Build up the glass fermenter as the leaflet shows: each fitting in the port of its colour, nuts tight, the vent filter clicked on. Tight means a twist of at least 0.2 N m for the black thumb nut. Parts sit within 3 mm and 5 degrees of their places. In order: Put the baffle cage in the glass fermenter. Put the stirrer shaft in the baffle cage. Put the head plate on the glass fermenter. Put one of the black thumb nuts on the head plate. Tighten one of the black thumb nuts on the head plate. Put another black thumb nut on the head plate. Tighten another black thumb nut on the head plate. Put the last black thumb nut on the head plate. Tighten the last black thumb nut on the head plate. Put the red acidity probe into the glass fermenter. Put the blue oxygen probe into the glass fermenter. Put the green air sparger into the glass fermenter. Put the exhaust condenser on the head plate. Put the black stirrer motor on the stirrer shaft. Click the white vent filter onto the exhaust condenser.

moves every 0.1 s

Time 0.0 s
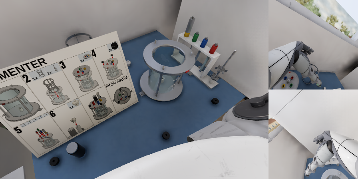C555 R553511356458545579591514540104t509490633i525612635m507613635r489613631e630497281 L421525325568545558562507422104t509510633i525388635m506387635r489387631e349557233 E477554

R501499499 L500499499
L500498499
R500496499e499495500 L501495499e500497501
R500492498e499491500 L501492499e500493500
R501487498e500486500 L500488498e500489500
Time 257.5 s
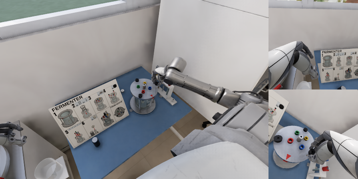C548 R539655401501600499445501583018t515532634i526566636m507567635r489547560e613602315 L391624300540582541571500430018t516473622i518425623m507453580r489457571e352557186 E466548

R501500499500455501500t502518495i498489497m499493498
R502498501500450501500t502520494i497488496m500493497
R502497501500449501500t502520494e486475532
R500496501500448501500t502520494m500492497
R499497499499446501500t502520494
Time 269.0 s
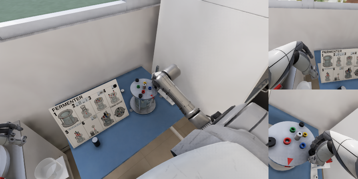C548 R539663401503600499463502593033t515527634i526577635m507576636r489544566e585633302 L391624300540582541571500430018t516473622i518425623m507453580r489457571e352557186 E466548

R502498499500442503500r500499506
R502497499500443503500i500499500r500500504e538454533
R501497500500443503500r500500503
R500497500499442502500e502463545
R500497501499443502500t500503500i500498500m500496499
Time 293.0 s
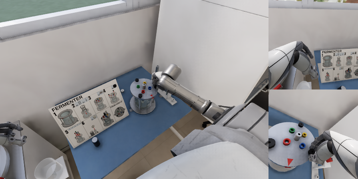C548 R539662401499600499474501597018t516534634i526568636m506568635r489546560e600620308 L391624300540582541572500430018t516473622i518425623m507453580r489457571e352557186 E466548

R499499499501558499500t500510497
R499499499501558499500t500510497i499494498
R500499499500558498500t500510497m500496499
R499499499499556498500t500508498i499496499m500497499
R499499499499539498500t500503499i499499500m500499500
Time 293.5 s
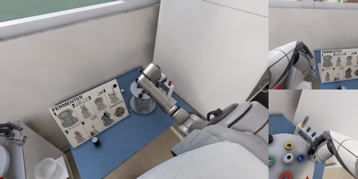C548 R539662401498600500574501567019t516533634i526568635m507568635r489546560e568635309 L391624300540582541572500430018t516473622i518425623m507453580r489457571e353557186 E466548

R499499498500517498500t500501500i500501500m500501500
R501499499500486499500t500499500i500501500e516497498
R502499499500460499500i500501500m500501500
R502499499500446500500t500499500i500501500
R502499498500443500500t500498500i500503500m500503500e566480490
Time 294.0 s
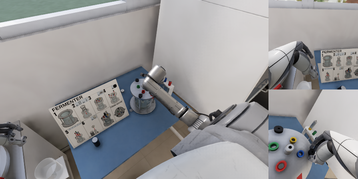C548 R539663401501600499534500594023t515531634i526570636m507570635r489546560e577633307 L391624300540582541571500430018t516473622i518425623m507453580r489457571e352557186 E466548

R501499499500442501500t499495500i500506500m500506500r500499503
R501499499500442501500m500505500r500498506
R501498500500442502500r500497507
R501498499500443502500i500501500r500498507
R501498499500444502500r500499505
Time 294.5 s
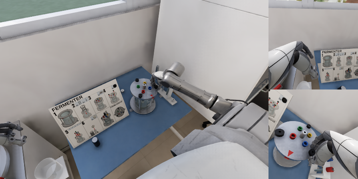C548 R539663401502600500446502584033t515526634i526576636m507575635r489543568e607613311 L391624300540582541571500430018t516473622i518425623m507453580r489457571e352557186 E466548

R502498500499445502500e519441538
R502497501499445502500r500500502
R501497501499445502500t500501500i500498500m500499500
R499497500499445502500t501504500i500494500m500496500
R498496500499443502500t501505500i500494500m500495500
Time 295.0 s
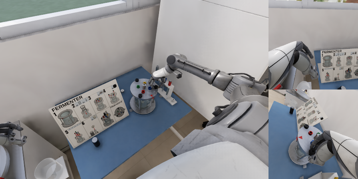C548 R540663401502600501400502503031t515527634i526574636m507574635r489543571e606593329 L391624300539582541572500430018t516473622i518425623m507453580r489457571e352557186 E466548

R498496500499442501500i500494500m500495500
R498497499499443500500t501504500m500495500
R499497499499457500500t500501500i499497499m500499500
R499497499499476500500t501509498i499493498m500496498r500500498
R500497498499491499500t501518494i498490496m500493496r500500497
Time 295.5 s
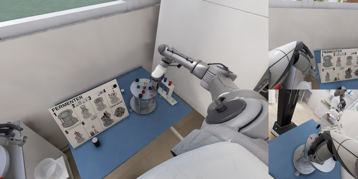C549 R540663401499600501429500430020t516532634i526569636m507569635r489543570e588592343 L391624300540582541572500430018t516473622i518425623m507453580r489457571e353557185 E466548

Rt501518494m500492496r500500497
Rt501515496i499491498m500494498r500500497
Rt501518494i499489497m500492497r500500497
Rt502523492i498486496m500490496r500500497
R500498498500507500500t502522493i498488496m500491497r500501497
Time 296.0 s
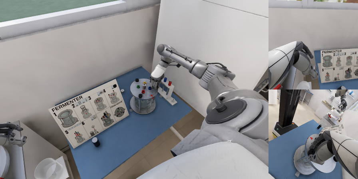C549 R540663401500600500429500430018t516533634i526567635m507567634r489543565e586592344 L391624300540582541572500430018t516473622i518425623m507453580r489457571e353557185 E466548

R501498498500527500500t501520493m499492497r500501497
R501498498500546500500t501518495i498490497m499493498r500501497
R501498498501556500500t501515495i498492497m499494498r500501497
R502498498501558500500t501512497i498493498m500496499
R501499498501558501500t500510497r500501498
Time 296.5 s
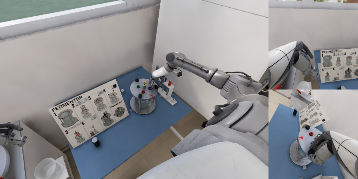C548 R540663401502600499400502506019t516534634i526569636m506569635r489545561e604593331 L391624300540582541571500430018t516473622i518425623m507453580r489457571e352557185 E466548

R500499498501557501500t500509497r500502499e527517461
R499499498502557501500t500508498i499492498m500496498e512536458
R499498498502558501500t500508498i499493498
R500498498502558501500t500511497m500495498e478559463
R500499499502559500500t500512496m500493497
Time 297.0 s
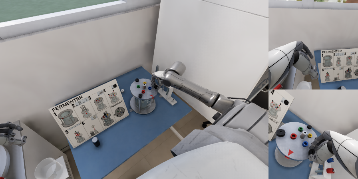C548 R539662401500600498452501588019t516533634i527567635m507570635r489547560e608610312 L391624300540582541571500430018t516473622i518425623m507453580r489457571e352557186 E466548

R501499500502558499500t500511497i498494498
R500499500501558499500t500512497i498493498
R501499499501558498500t501514496i498493498m499491497
R499500499500558498500t501516495i498491497m500494498
R499500499500558498500t501515495i498492497e430517516
